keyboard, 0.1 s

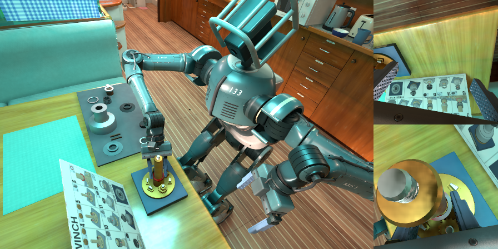R -50 680 439, 13 82 -56, -97 -1 -23, 44. L 209 519 250, -34 94 -1, 6 1 -100, 110. Base. Camera 772, 6 68 73, 100 -9 0

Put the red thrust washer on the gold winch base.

R> z11
